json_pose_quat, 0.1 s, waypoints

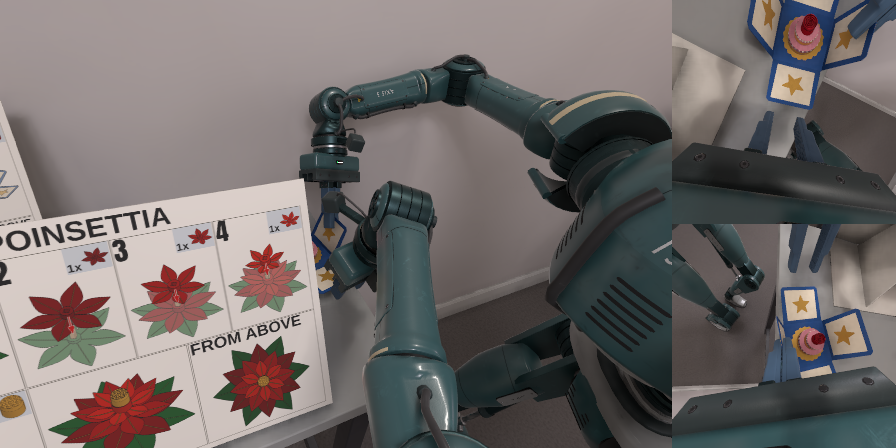R 426 -245 49, -10 63 -77, 74 56 36, 0. L 396 -99 45, 19 -25 -95, -79 -61 0, 30. Base. Camera 456 326 539, -5 -75 -65, -100 -1 10
{"right": {"position": [0.426, -0.245, 0.049], "rotation": [0.179, -0.371, -0.866, -0.284], "gripper": 0.000}, "left": {"position": [0.396, -0.099, 0.045], "rotation": [0.069, 0.885, -0.438, 0.142], "gripper": 0.030}, "base": [0.000, 0.000, 0.000]}

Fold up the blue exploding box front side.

{"right": {"position": [0.426, -0.245, 0.050], "gripper": 0.001}, "left": {"position": [0.399, -0.109, 0.021], "rotation": [0.026, 0.895, -0.442, 0.056]}}
